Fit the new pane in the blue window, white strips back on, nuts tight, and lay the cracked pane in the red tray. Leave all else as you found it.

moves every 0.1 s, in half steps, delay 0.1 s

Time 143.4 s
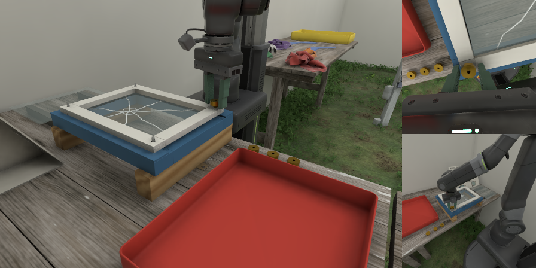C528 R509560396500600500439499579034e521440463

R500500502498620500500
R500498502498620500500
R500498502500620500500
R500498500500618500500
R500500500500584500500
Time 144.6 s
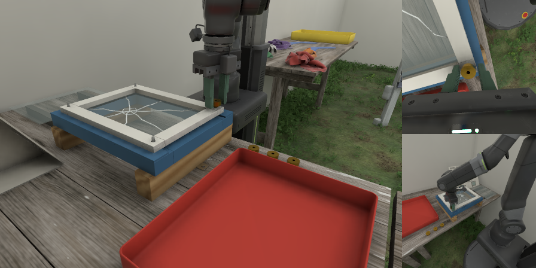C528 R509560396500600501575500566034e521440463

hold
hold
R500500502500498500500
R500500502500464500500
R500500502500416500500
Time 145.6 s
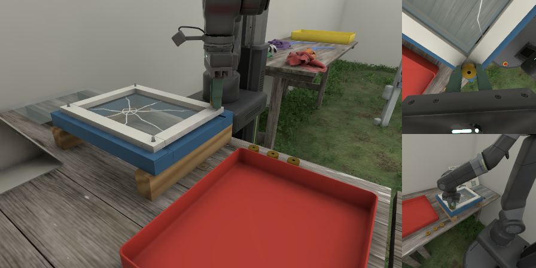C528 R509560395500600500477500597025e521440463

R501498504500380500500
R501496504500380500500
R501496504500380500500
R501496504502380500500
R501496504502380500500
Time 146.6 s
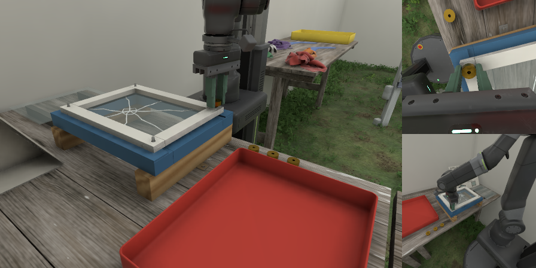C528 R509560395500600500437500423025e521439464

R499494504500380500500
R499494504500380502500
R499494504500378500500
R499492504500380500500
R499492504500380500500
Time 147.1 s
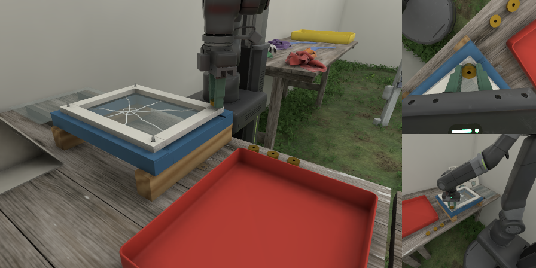C528 R509560396500600500542500409025e521439464

R500492502500380500500
R500496502500382500500
R500498502500416500500
R500498502500462500500
hold
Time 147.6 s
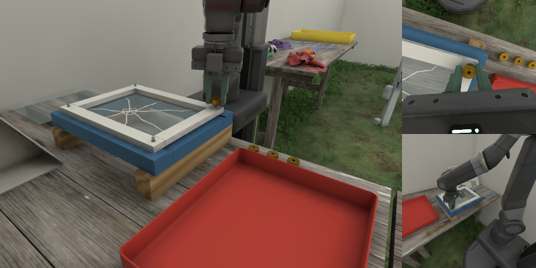C528 R509559396500600500598500479025e521439464

hold
R507476495498516500500
R518458489498538500500
R536464480500568500500
R550486471500594500500
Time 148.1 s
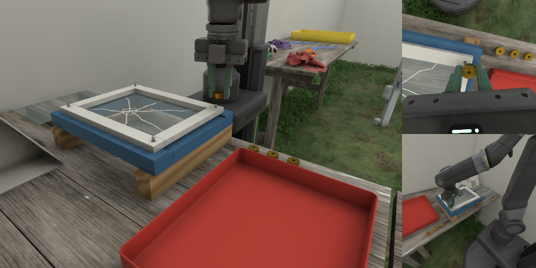C528 R512554394500600500593500462025e521439467

R558498464500608500500
R559500466500612498500
R559498466500612498500
R557498466498612500500
R557500466498612500500
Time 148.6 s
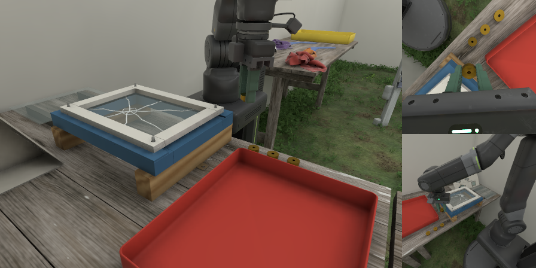C528 R527553385500600500518500402025e526440461

R557500466500612500500
R557498466500612498500
R557498466498612498500
R557498468498612500500
R557500468500612500500
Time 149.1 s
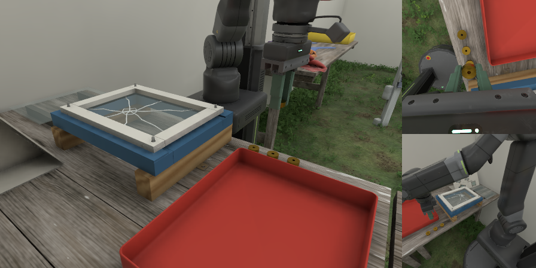C528 R543553375500600500424500435025e532444453

R557504466500612498500
R557510466498610498500
R557526468498610500500
R555550470498606500500
R539586477500578498500
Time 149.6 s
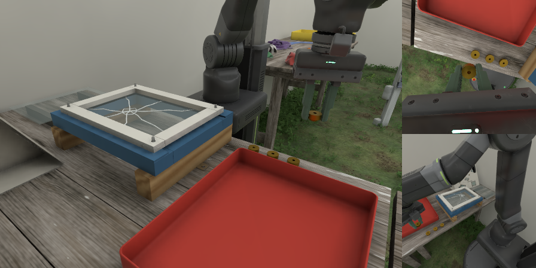C528 R559557366499600500405499531025e540449444

R521614486500544498500
R507612495498520500500
R502590502
R499562504
R498538502
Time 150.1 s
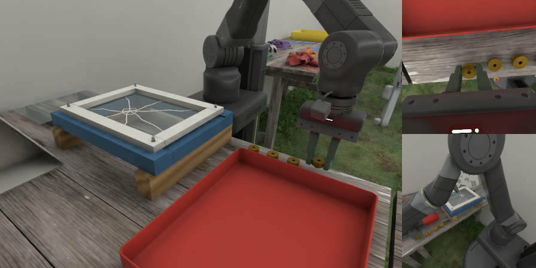C528 R563584363499600500419499558025e549460430

R498516502
hold
hold
R499502504500500500513
hold
hold
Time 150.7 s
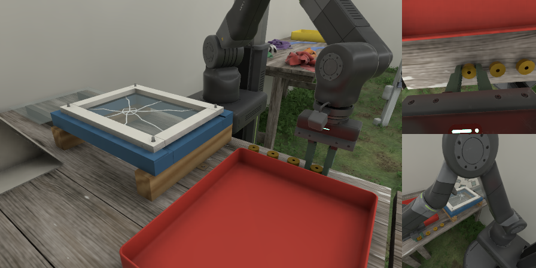C528 R563587363500600499419500558025e550463428

hold
hold
hold
R498482502
R498452502
R500418502
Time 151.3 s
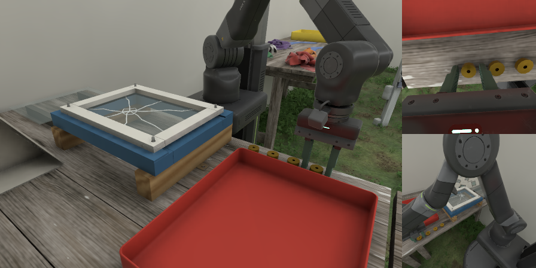C528 R563585363500600500419500558038e550462428

R500388502
R486378512500508500500
R461386525500520500500
R431416544502536498500
R405454562502550498500
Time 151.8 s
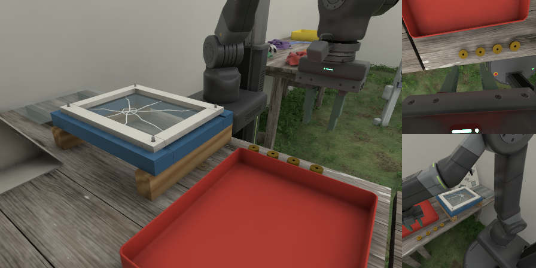C528 R558557367500600499425500566038e542451442

R393484570500556500500
R389496573500560502500
R386500574500560502500
R386500574500560500500
R389500573502560500500
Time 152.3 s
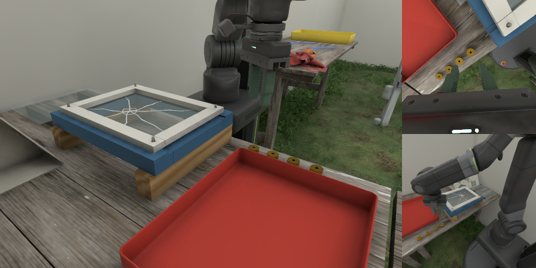C528 R529553385500600499469501595038e528441459

R389500573502560500500
R386500574500560502500
R386500574500560502500
R387500572502560500500
R387500572502560500500
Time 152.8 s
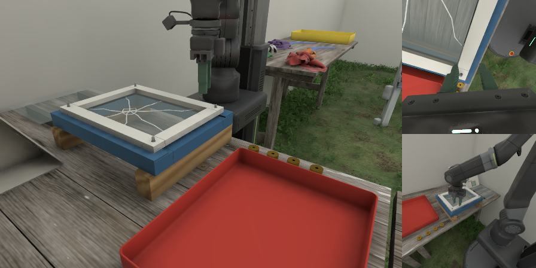C528 R499553404501600499524500597038e519437474

R398512564502552502500
R424532549502540502500
R454546528500524502500
R479550512500510502500
R495538503
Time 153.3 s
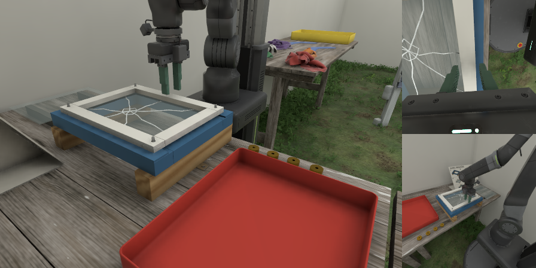C528 R479560417501600499558500582038e514437475

R500518500
hold
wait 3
R500500500
R500500498
hold
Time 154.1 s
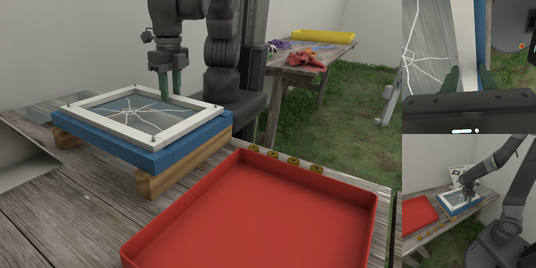C528 R479564417500600500558500582038e512438471

hold
hold
R500500500500500500462
hold
hold
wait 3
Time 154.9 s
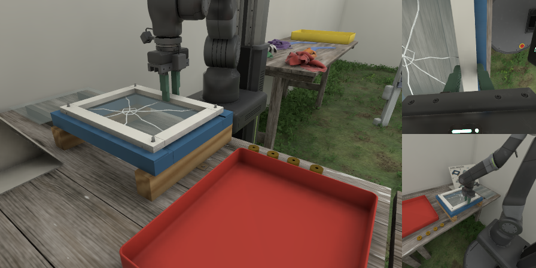C528 R479564417500600500558500582029e512438471

R500488502
R502468502
R498452502500498500500
R491446504502494500500
R464458507500476500500
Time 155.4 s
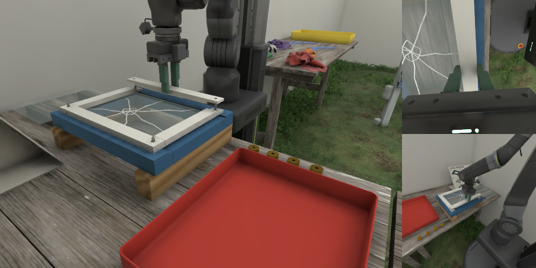C528 R478557417500600500557500582029e514437476

R428478515500448500500
R401494520500430500500
R390500522502422502500
R388500522502420502500
R390500522500420502500
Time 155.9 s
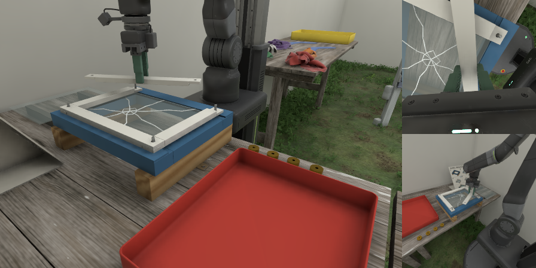C528 R456552421500600500505500600029e509438475

R390500522500422502500
R390500524502422502500
R390502522502420502500
R392506522500422502500
R411532518500436500500
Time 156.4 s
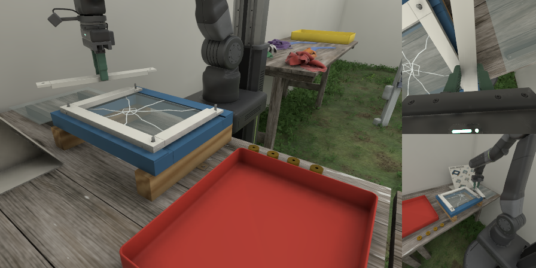C528 R427553427500600500437500577029e494442467

R445570512502460500500
R475598503502480502500
R493608503
R502598502
R504578501
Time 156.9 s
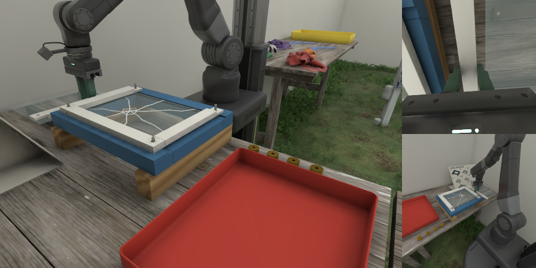C528 R416574429500600501419500558029e477450458

R502554500
R502538500
R502522500
R502508500
hold
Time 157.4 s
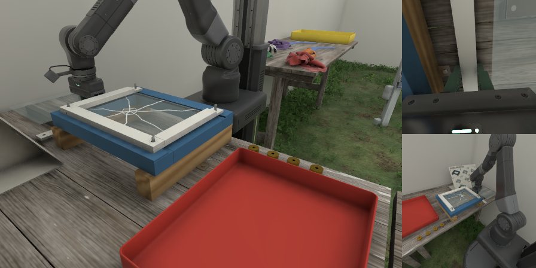C528 R416586429500600500419500558029e470456452

hold
R504500501500500500510
R504500501500500500509
hold
R502500502
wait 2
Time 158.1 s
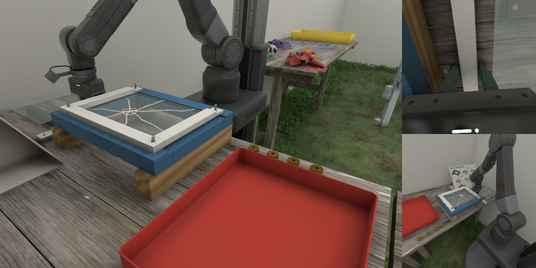C528 R416586429500600500419500558038e470456452

R502484500
R502456500
R502422500
R502394500
R508382491500508500500
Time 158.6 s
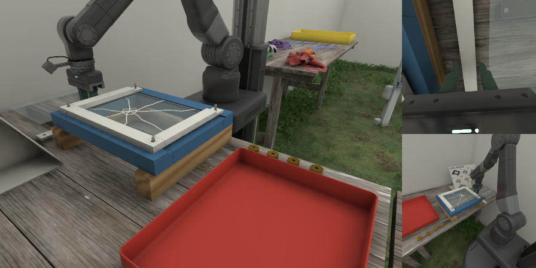C528 R416578429500600500419500558038e474452455

R517386473500522500500
R535412445500544500500
R550452416500568500500
R560484395500584500500
R565498390500590500500
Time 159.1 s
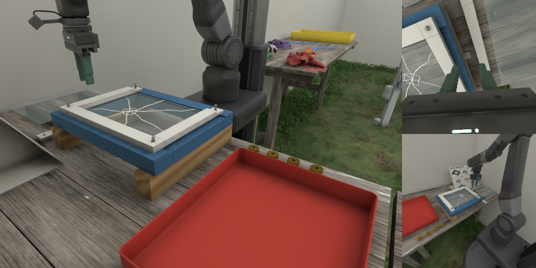C528 R422553418499600500441500581038e488445461

R565500390498590500500
R565500390498590500500
R565500390498590500500
R563502390498590500500
R554516408498576500500
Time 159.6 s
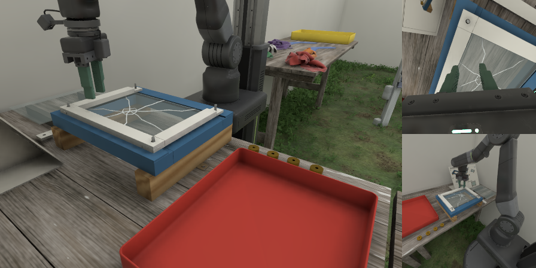C528 R439553388499600501520499598038e493448448

R535538442498550500500
R518552471498526500500
R506550491498510500500
R502534500
R502516502
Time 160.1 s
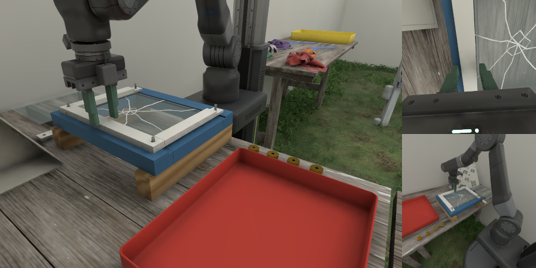C528 R448562373499600501558500581038e494454437

R500502502
R500498502
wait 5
R500498502500500500462
hold
hold
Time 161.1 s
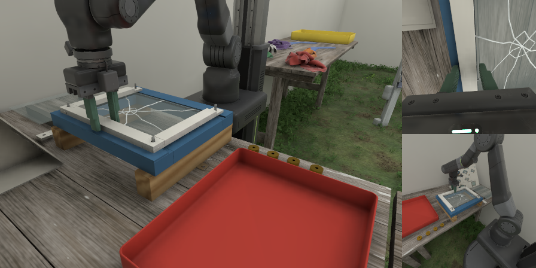C528 R448564373500600500558500582038e494455436

R502498502
hold
hold
R502486502
R500466502
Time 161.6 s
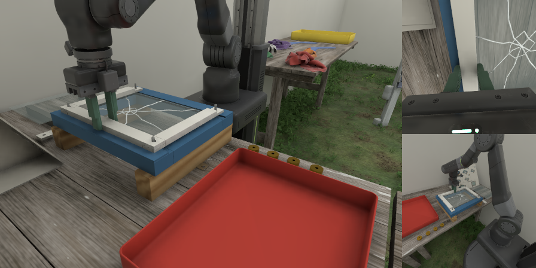C528 R448564373500600500558500582029e494455436

R497450507500496500500
R490446519500488498500
R477458545500468498500
R459480578500440500500
R445494600500422500500
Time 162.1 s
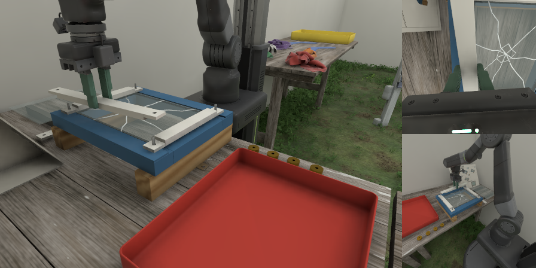C528 R444553380500600500542500591029e495451443

R442498605500416500500
R444498605500416500500
R444498605500416502500
R442498605502416502500
R442498605502416502500
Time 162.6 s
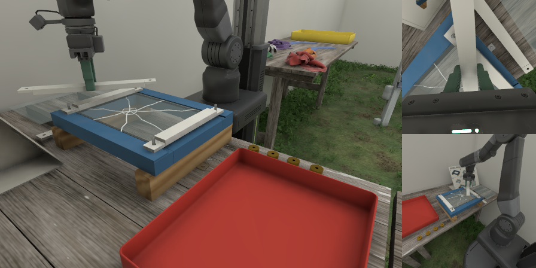C528 R428553408500600499467501594029e490446456

R447512600502420500500
R453536589502430500500
R466568561502450500500
R485596528500476502500
R499604506
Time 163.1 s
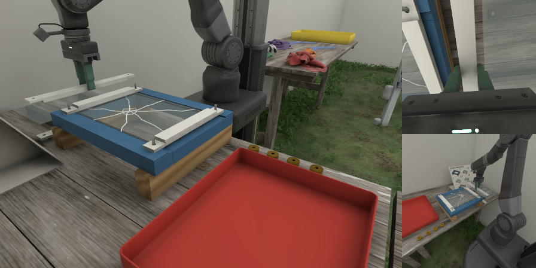C528 R416563429501600500419501559029e482447462

R502588500
R502564500
R504544501500500500500
R504526501
hold
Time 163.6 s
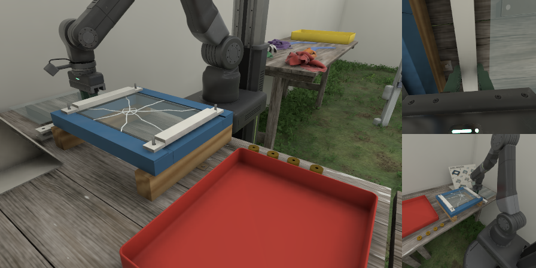C528 R416583429500600500419500558029e472454454

R502500500
hold
hold
R502500500500500500510
R502500500500500500509
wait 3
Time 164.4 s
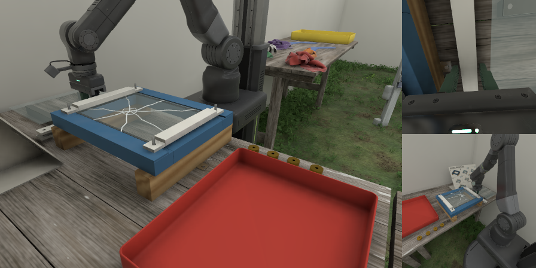C528 R416583429500600500419500558039e472454454

hold
R500480500
R500448500
R504412501
R506382501
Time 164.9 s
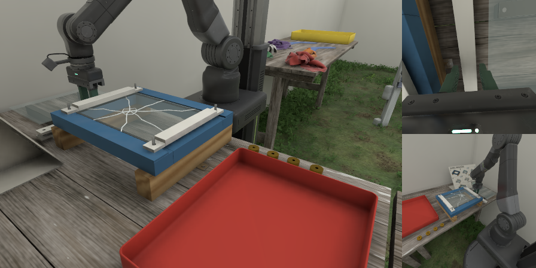C528 R416576429500600500419500558038e474452455

R525382484
R559406458
R589444435
R608476423
R615494420
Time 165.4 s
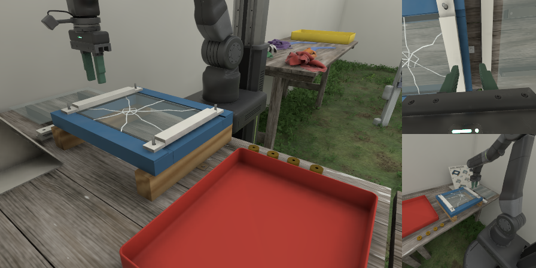C528 R430553419500600500419500558038e491443464

R617500418
R617502418
R617502418
R615500418
R615500418
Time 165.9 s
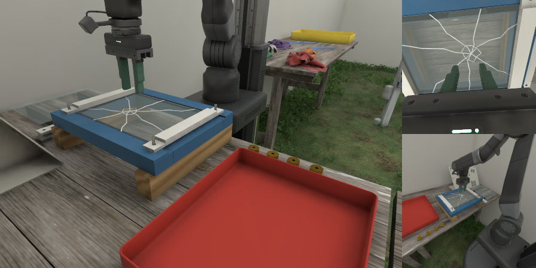C528 R461553397499600500419499558038e504442460

R615502418
R617502418
R601514427
R575536447
R545550468
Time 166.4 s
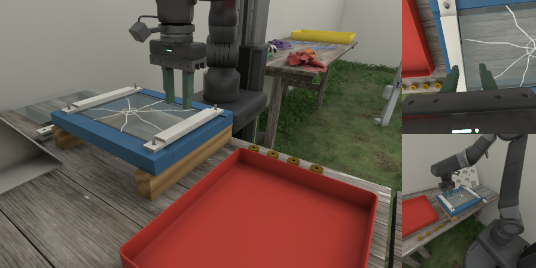C528 R489555377499600500419499558038e514444451

R519554487
R504540499
R500518502
hold
hold
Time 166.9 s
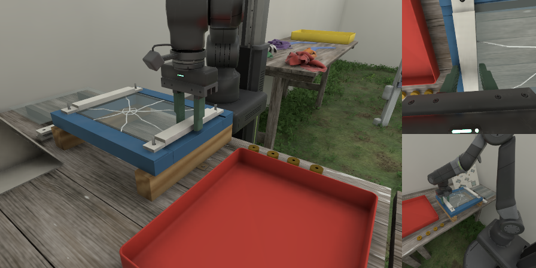C528 R493564374500600500419500558038e515448443

R500498502500500500462
hold
hold
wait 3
R500496502
R500478502
